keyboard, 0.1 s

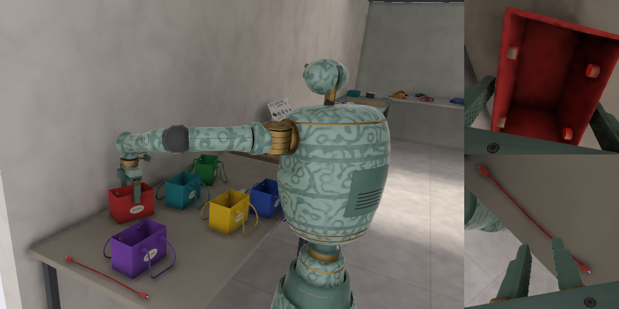R 341 526 1606, -15 99 -8, -52 -1 85, 26. L -360 599 1245, 0 100 0, 65 0 -76, 104. Base. Camera 688, 2 31 95, 100 -6 0

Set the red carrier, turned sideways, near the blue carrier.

L> x1
